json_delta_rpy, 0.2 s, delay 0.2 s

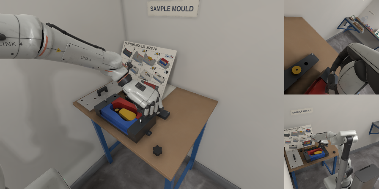R 586 -1 65, 2 -6 -100, 26 -96 7, 0, tips 24 52 153, 26 78 156, 9 64 89, -14 61 79, -31 59 72. Base. Camera 226 -292 525, 60 54 -59, 64 -77 -6

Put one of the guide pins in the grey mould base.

{"arm": {"position": {"x": 0.0, "y": -0.2, "z": -0.7}, "thumb": {"thumb_x": -3.6, "thumb_y": -16.3, "thumb_z": 7.5}, "index": {"index_x": -3.6, "index_y": 16.4, "index_z": 9.9}}}
